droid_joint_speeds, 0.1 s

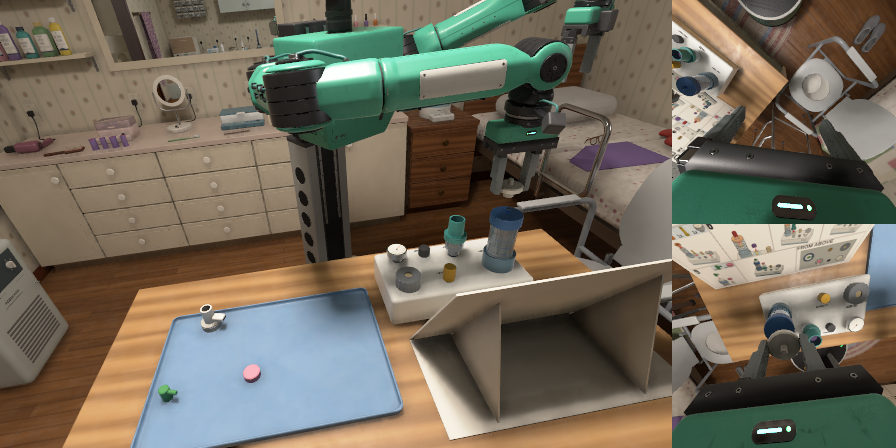R joints 98 25 -92 83 -82 92 89, 651 -91 267, -1 -1 -100, -50 -87 1, 44. L joints 121 39 -102 92 -66 97 -128, 597 214 414, 0 0 -100, 0 100 0, 110. Torso joints 645. Base. Camera 928 -696 579, -69 49 -53, 62 78 -8

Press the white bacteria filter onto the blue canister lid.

[-0.04, -0.04, -0.02, -0.01, -0.03, -0.04, 0.02, 0.70, 0.00, 0.00, 0.00, 0.00, 0.00, 0.00, 0.00, 0.00, 0.000, 0.000, 0.000, 0.00]
